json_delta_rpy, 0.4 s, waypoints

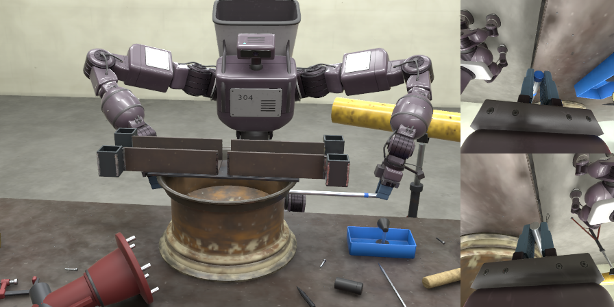R 531 -342 885, 2 23 -97, -100 8 0, 15. L 593 417 885, -1 -24 -97, 100 -8 1, 15. Camera 2212 -41 1658, -93 -3 -36, -3 100 0

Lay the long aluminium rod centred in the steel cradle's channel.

{"right": {"position": {"x": -23.7, "y": -43.7, "z": 137.7}, "rotation": {"roll": 0.5, "pitch": 0.1, "yaw": -0.1}, "grip": 0.02}, "left": {"position": {"x": -17.9, "y": -44.9, "z": 138.6}, "rotation": {"roll": -0.3, "pitch": 0.1, "yaw": 0.0}, "grip": 0.00}}
